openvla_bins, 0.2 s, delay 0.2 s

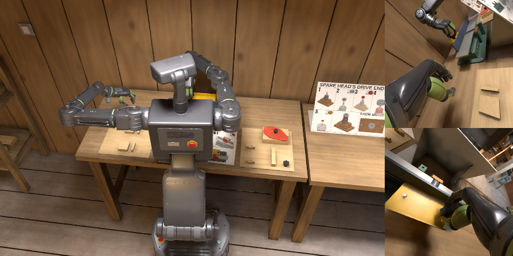R -8 -207 2067, 5 66 75, -23 74 -63, 25, tips 16 25 124, 24 65 125, 7 64 126, -10 43 56, -22 41 51. L -367 -145 2015, 27 58 77, -85 51 -9, 24, tips 15 -27 124, 21 -66 126, 5 -66 125, -13 -67 121, -27 -68 110. Base. Camera 1501, -3 -70 -72

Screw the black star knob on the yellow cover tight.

127 130 129 125 126 130 27 128 128 128 128 128 128 128 128 128 128 128 128 128 128 128 128 128 128 128 128 128 65 128 128 128 128 128 128 128 128 128 128 128 128 128 128 128 128 128 128
